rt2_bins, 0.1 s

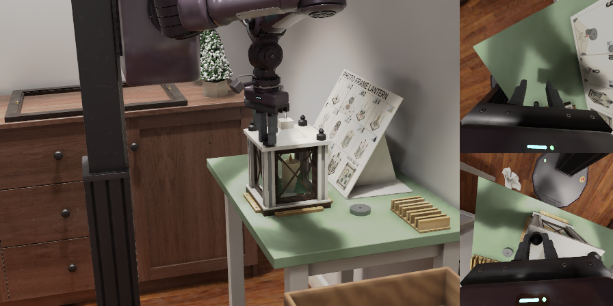R 286 -116 200, 0 0 -100, -46 89 0, 24. L 370 227 133, 0 0 -100, 89 -46 0, 38. Base. Camera -124 -1646 682, 19 93 -31, 98 -21 -4

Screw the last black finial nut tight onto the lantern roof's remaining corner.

0 128 128 128 128 128 128 166 128 128 128 128 128 128 167 128 128 128
